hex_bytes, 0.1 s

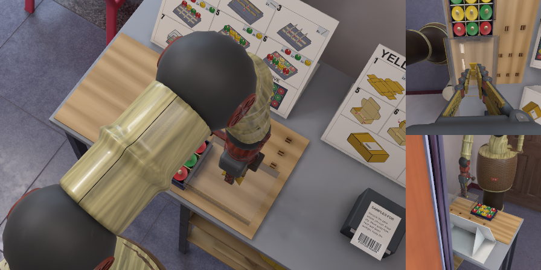R 127 1224 392, 0 100 1, 53 -1 85, 16. Camera 1347, 4 93 37, 100 -5 0

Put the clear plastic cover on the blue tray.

93280C7EA800800800EF6
